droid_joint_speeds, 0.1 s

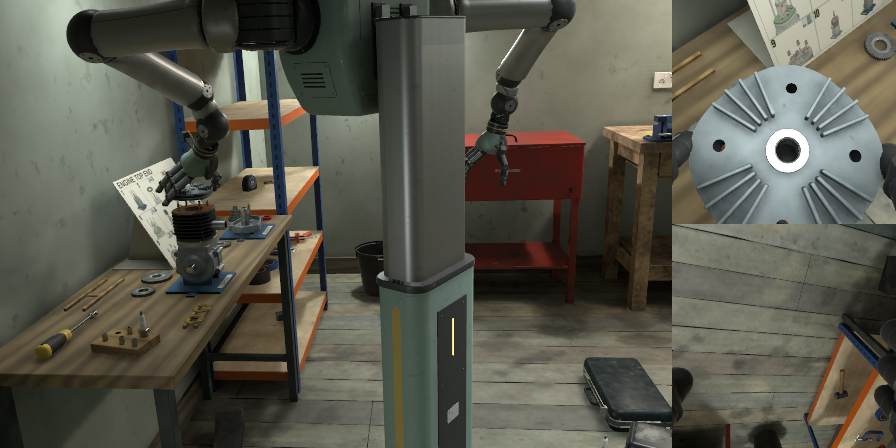R joints 84 137 -121 105 -45 7 6, 95 -635 202, 26 5 -96, 62 76 21, 117, tips 0 -68 145, 23 67 147, 0 67 147, -23 67 147. L joints 91 30 -120 117 -47 -51 -116, 550 85 263, 64 -11 -76, -19 -98 -2, 110, tips 0 67 145, 23 -77 145, 0 -61 147, -23 -78 145. Torso joints 922. Base. Camera -784 1033 596, 64 -72 -27, -76 -65 -5

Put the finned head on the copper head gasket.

[0.00, 0.00, 0.00, 0.00, 0.00, 0.00, 0.00, 0.07, 0.000, 0.000, 0.000, 0.000, 0.000, 0.000, 0.000, 0.000, 0.000, 0.000, 0.000, 0.000, -0.03, -0.03, -0.01, -0.04, 0.03, -0.01, -0.02, 0.24, 0.000, 0.000, 0.000, 0.000, 0.000, 0.000, 0.000, 0.000, 0.000, 0.000, 0.000, 0.000, 0.000, 0.000, 0.000, 0.00]
